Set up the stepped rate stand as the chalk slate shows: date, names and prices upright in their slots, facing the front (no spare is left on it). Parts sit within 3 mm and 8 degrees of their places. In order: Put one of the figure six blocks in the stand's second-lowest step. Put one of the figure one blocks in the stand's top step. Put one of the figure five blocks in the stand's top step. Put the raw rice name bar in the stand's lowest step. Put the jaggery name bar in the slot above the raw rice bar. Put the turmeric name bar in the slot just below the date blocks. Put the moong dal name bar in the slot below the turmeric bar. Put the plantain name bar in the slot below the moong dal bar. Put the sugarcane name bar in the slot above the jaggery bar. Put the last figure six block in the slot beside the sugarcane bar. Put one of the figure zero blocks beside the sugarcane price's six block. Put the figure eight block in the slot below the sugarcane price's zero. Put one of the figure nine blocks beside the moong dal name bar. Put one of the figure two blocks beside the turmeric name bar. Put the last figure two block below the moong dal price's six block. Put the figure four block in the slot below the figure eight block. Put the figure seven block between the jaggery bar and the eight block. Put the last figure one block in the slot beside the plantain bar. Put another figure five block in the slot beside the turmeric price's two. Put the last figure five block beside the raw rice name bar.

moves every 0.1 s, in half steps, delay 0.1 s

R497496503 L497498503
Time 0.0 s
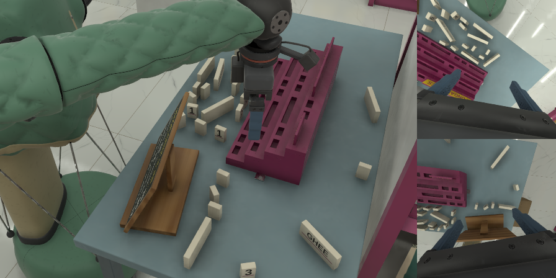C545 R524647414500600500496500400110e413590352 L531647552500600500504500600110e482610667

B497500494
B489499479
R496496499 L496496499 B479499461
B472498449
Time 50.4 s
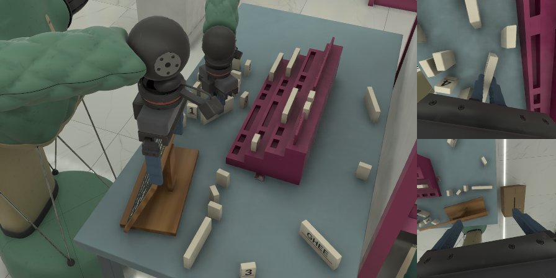C545 R485647388500600500477500403110e364590349 L509715496500600500563500423013e508611613

L503456501e491484501
L520432495500494500500e487476498
L543420486500486500500e490476492
L572432476500470500500e500484477
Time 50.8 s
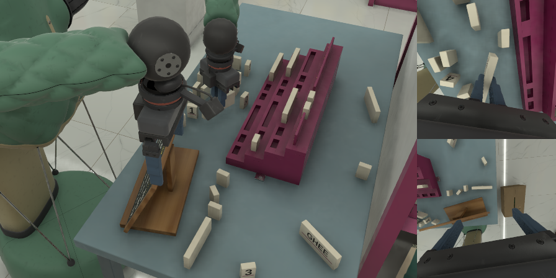C545 R485647388500600500477500403110e364590349 L512705495500600500566500424013e505606614

L589458470500456500500e509494460
L602472465500450500500e513498448
L601476466499452498500
L589482470499460498500
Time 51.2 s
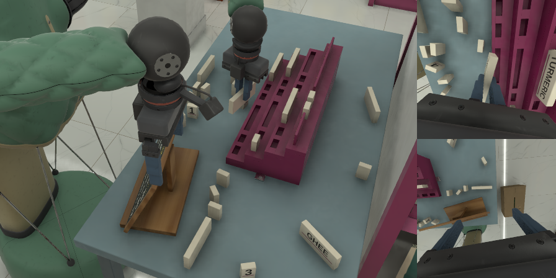C545 R486647387500600500477500403110e365590349 L531697488499600500585501447013e506604605

L573494478499472498500
L544510488499486498500
L519520496
L503514501
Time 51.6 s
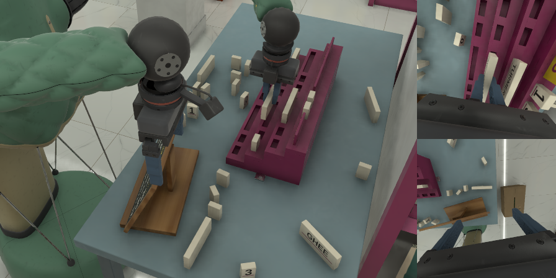C545 R485647388500600500477500403110e364590349 L544697484500600500593500463013e508606600

hold
hold
L498500501
L498506501
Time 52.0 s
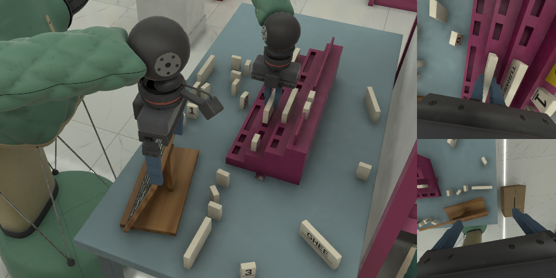C545 R485647388500600500477500403110e364590349 L544699484500600500593500463013e509607600

L498516501
L499524503
L498524504
L497518502
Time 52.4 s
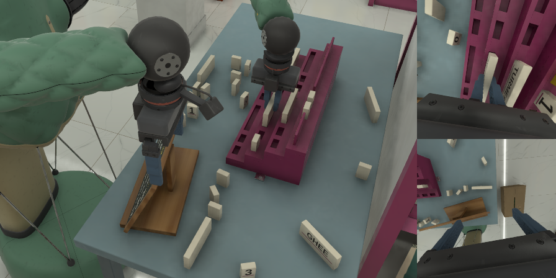C545 R485647388500600500477500403110e364590349 L545703483500600500593500463013e510609599

hold
hold
L499500503500500500514
hold
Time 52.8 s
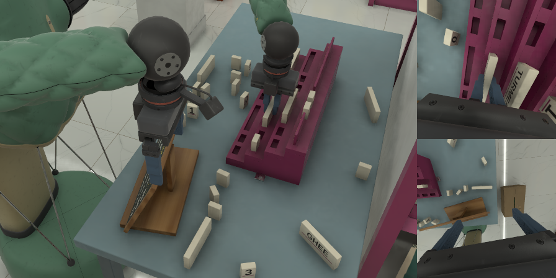C545 R485647388500600500477500403110e364590349 L544705483500600500593500463013e510609599

hold
hold
L498492504
L498472504
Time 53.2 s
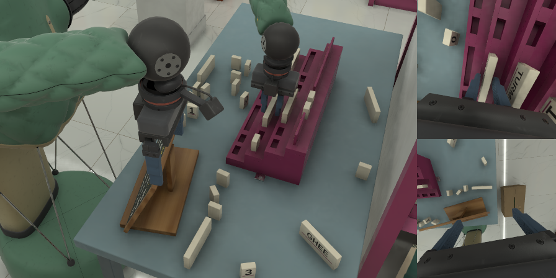C545 R485647388500600500477500403110e364590349 L545705483500600500593500463027e510609599

L495448508
L476436530
L454440560500500500503e472470554
L438468588
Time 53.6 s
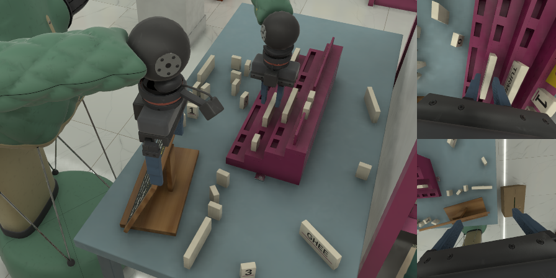C545 R486647387500600500477500403110e364590349 L542696487500600500593500463027e505603607

L428494601
L423510606
L423514606
L425514605
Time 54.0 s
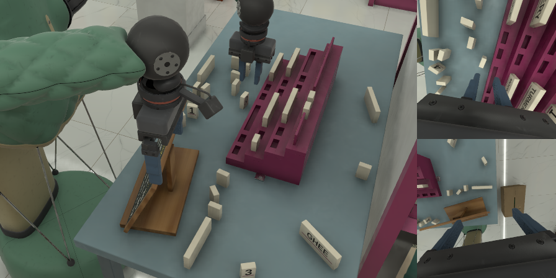C545 R485647388500600500477500403110e364590349 L527694507500600499593500463030e497603628

L422512607e454514599
L423512606e451516597
L424514603e449524598
L430518598e452532591
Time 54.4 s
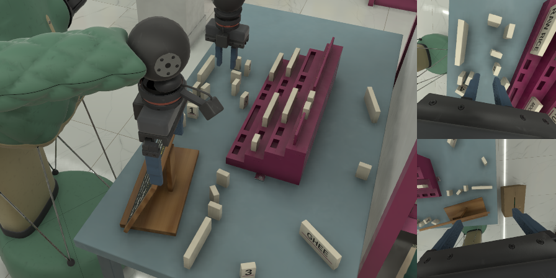C545 R485647388500600500477500403110e364591349 L511697529500600499593499463030e486606650

L443522580
L465526551
L483530522
L494520506
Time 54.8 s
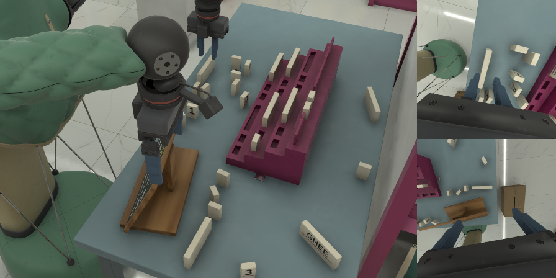C545 R485646388500600500477500403110e365590349 L502703543500600499593500463030e480612662

hold
L498496501500502500500
L497496502
hold
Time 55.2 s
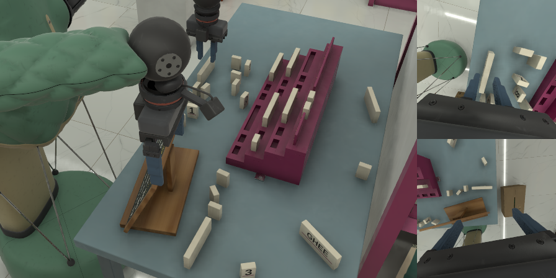C545 R485647388500600500477500403110e365590349 L501705543500600500593500462030e480612662

L498500501
L498512501
L496524500500502500500
L496536500e523530496
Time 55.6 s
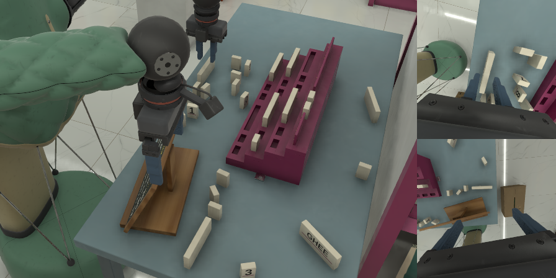C545 R485647388500600500477500403110e365590349 L501706543500600500593500462030e481613661

L498540501e528548500
L499536503e524542497
L499524503499500498470
L498510501
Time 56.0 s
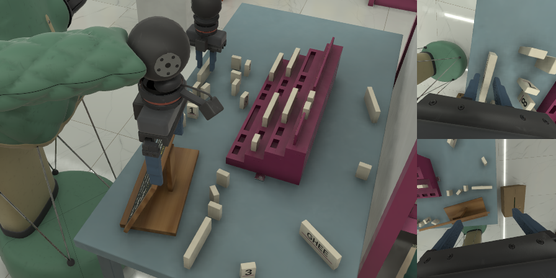C545 R486647388500600500477500403110e365590349 L501714543500600500592500461030e485620662

hold
L498498501
L499494503
L499472503
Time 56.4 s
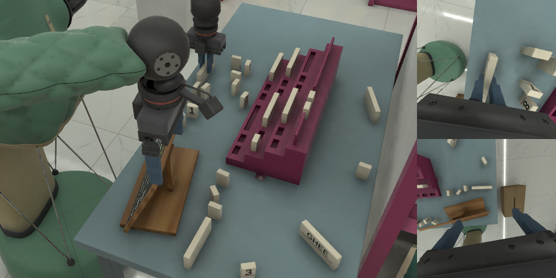C545 R485647388500600500477500403110e365590349 L501715543500600500592500461013e485620662

L502446496
L516432472
L532434441e529454436
L551458409e555454400
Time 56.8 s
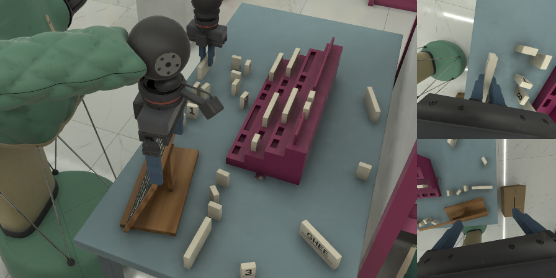C545 R485646388500600500477500403110e364590349 L503705539500600500592499461013e486614657

L563482390500498500500e568468380
L568498383e572484371
L569498385e566492372
L566496388e559498376
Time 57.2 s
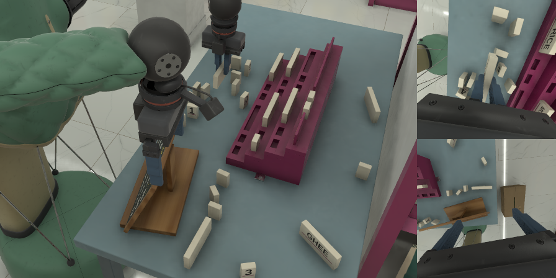C545 R486647387500600500477500403110e365590349 L517702516500600500593501462013e499608632

L565496389499498498500e553504378
L560502397e546512386
L552508411e540518399
L535520445e530522433
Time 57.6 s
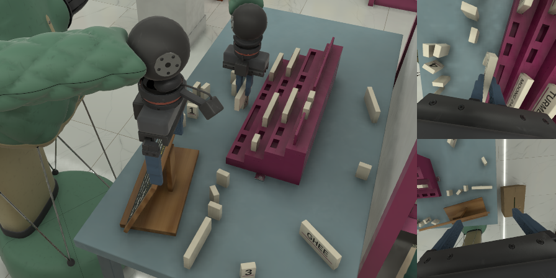C545 R485647388500600500477500403110e364590349 L530702494500600501593500463013e507609610

L515526475e521522462
L502520496e513518483
L499504503
hold
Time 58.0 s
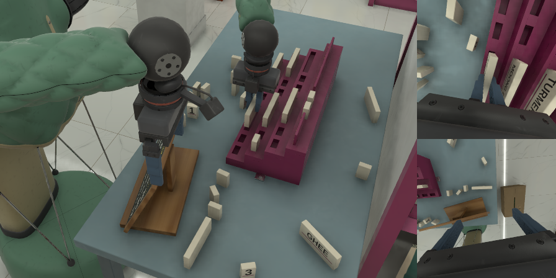C545 R485647388500600500477500403110e364590349 L533706488500600500593500463013e509611606

hold
hold
hold
L500498504
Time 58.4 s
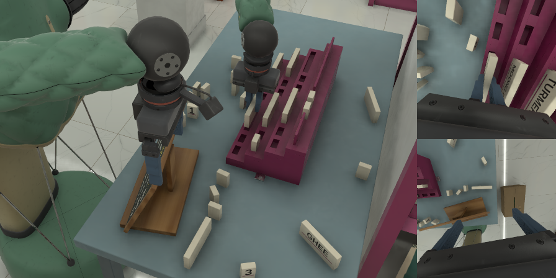C545 R485647387500600500477500403110e364590349 L533706488500600500593500463013e510611606

hold
hold
hold
L498502501
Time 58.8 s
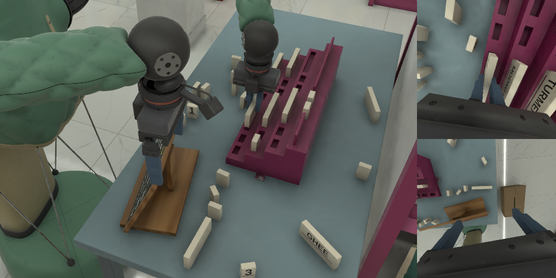C545 R485647388500600500477500403110e364590349 L533706488500600500593500463013e510611606

L498506501
L499514503
L499520503
L498522504
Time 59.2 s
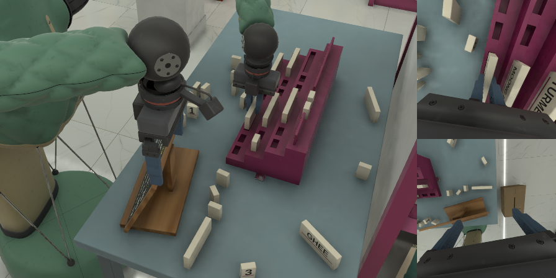C545 R485647388500600500477500403110e364590349 L534710488500600500593500463013e510612605

L497516502
L498508501
hold
hold
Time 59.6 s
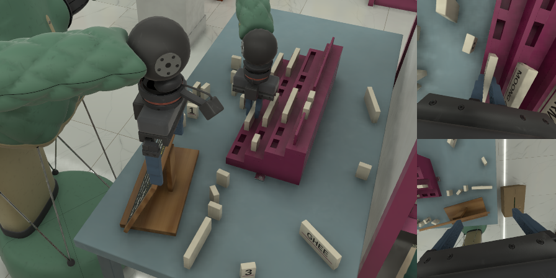C545 R485647388500600500477500403110e364590349 L533712488500600500593500463013e511614605

hold
R483488510 L499498503500500500514
R466478520 L499494503
R441466533 L496474498
R422456544 L492450486
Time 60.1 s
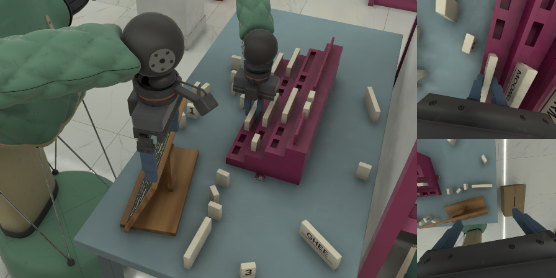C545 R481644390500600500477500403110e359591348 L534712488500600500593500463027e511613605

R411450550 L478444451
R412450548 L467456413500502500503e506480413
R422458542 L460476386
R435468536 L457488377
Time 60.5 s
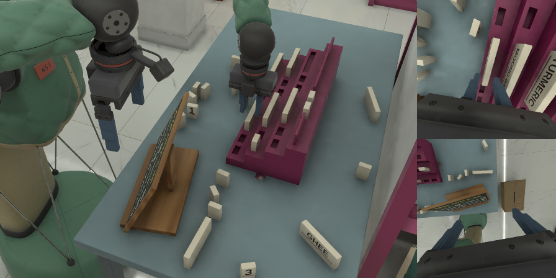C545 R463635399501600500477500403110e347593348 L529702475500600500593500462030e511608591

R460486526 L456494379
R478500518 L458494386497502499500
R490504511 L457494384497504499500
L455494380
